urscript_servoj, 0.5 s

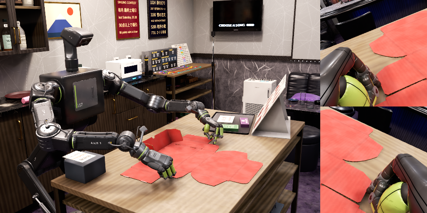R joints 65 37 -68 69 68 -38 30, 676 -176 12, 13 38 -91, 98 9 17, 0, tips 21 44 81, 17 49 125, 6 44 74, -10 40 66, -22 38 60. L joints 51 35 -38 64 68 -42 4, 688 243 11, 23 -40 -89, -95 9 -28, 0, tips 21 -44 80, 17 -48 125, 6 -43 74, -10 -40 66, -23 -39 59. Torso joints 347. Base. Camera 1269 -1194 592, -51 83 -25, 85 52 -3
servoj([1.1374, 0.6466, -1.1845, 1.2038, 1.1888, -0.6554, 0.5164]) # right
rq_move(255) # right
set_thumb([0.021, 0.044, 0.081]) # right
set_index([0.017, 0.049, 0.125]) # right
set_middle([0.006, 0.044, 0.074]) # right
set_ring([-0.010, 0.040, 0.066]) # right
set_little([-0.022, 0.038, 0.060]) # right
servoj([0.8844, 0.6070, -0.6635, 1.1190, 1.1954, -0.7268, 0.0678]) # left
rq_move(255) # left
set_thumb([0.021, -0.044, 0.080]) # left
set_index([0.017, -0.048, 0.125]) # left
set_middle([0.006, -0.043, 0.074]) # left
set_ring([-0.010, -0.040, 0.066]) # left
set_little([-0.023, -0.039, 0.059]) # left
set_torso([0.347])
set_base([0.000, 0.000, 0.0000])

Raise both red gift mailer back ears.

servoj([1.1719, 0.6375, -1.1603, 1.2360, 1.2235, -0.7040, 0.5397]) # right
set_thumb([0.022, 0.044, 0.080]) # right
set_index([0.016, 0.051, 0.125]) # right
set_ring([-0.010, 0.041, 0.066]) # right
servoj([0.9132, 0.6060, -0.6598, 1.1782, 1.1830, -0.7803, 0.1564]) # left
set_index([0.016, -0.049, 0.125]) # left
set_ring([-0.010, -0.040, 0.067]) # left
set_base([0.000, 0.000, 0.0002])
